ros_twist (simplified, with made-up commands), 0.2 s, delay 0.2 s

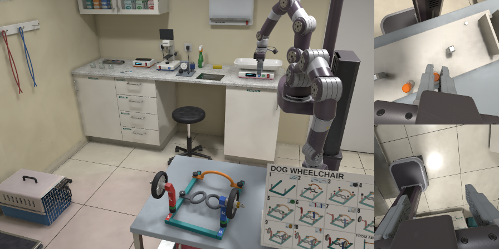R 278 -386 335, 0 0 -100, 0 -100 0, 94. L -67 342 51, -23 -42 -88, -87 50 -1, 13. Base. Camera 138 1583 898, 28 -85 -44, -95 -30 -2

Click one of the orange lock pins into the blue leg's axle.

right_twist: {linear: {x: 0.000, y: 0.000, z: 0.000}, angular: {x: 0.00, y: 0.00, z: 0.00}}
right_gripper: {position: 0.094}
left_twist: {linear: {x: 0.016, y: 0.023, z: 0.161}, angular: {x: 0.13, y: 0.04, z: 0.22}}
left_gripper: {position: 0.000}
cmd_vel: {linear: {x: 0.000, y: 0.000}, angular: {z: 0.00}}
